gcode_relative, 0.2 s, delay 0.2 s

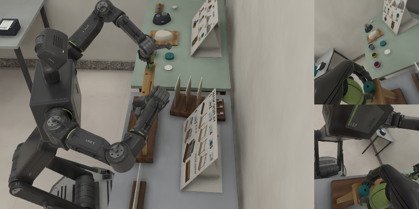R 379 -120 294, 0 0 -100, -61 79 1, 23, tips 15 26 124, 24 64 125, 6 64 125, -10 40 66, -22 39 59. L 458 242 294, 0 0 -100, 1 -100 0, 26, tips 15 -24 125, 24 -63 125, 6 -65 125, -10 -40 66, -21 -39 60. Base. Camera 349 -1261 1508, 6 71 -71, 99 -12 -4

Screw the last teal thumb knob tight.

T1 G91 G1 X-1.0 Y-0.5 Z0.0 A0.0 B0.2 C-22.9 S7.3
T1 M100 (index) 0.1 -1.2 -0.5
T1 M100 (middle) -0.8 -1.1 -0.8
T1 M100 (ring) 0.0 0.0 -2.6
T1 M100 (little) 0.2 1.0 -1.4
T2 G91 G1 X-0.5 Y-0.9 Z0.0 A0.0 B0.1 C-24.4 S7.6
T2 M100 (thumb) 0.7 -9.2 -1.9
T2 M100 (index) -0.8 3.1 -1.2
T2 M100 (middle) 0.0 4.7 -1.5
T2 M100 (ring) 0.1 -0.1 -3.0
T2 M100 (little) -0.3 0.0 -3.0
